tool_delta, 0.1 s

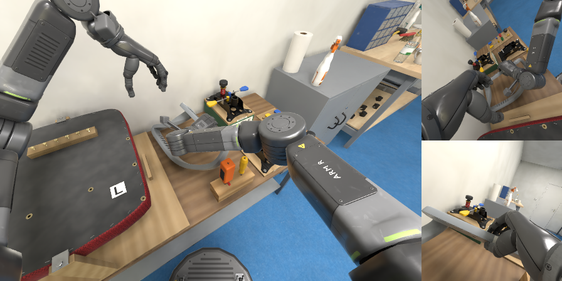R -23 498 525, 9 80 59, 68 -48 56, 15, tips 15 29 125, 22 58 125, 4 59 125, -13 59 122, -28 57 109. L -179 255 420, -14 99 -7, -77 -15 -61, 74, tips 15 -2 124, 21 -91 125, 4 -92 125, -12 -93 122, -28 -94 108. Base. Head 0 48. Camera 717, 0 75 66, 100 0 0

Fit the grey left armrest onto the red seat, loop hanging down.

R510498476489505492485t504532487i498485494m500493497r500495498l500500500 L493482504497500492501t500500500i500500500m500500500r500500500l500500500
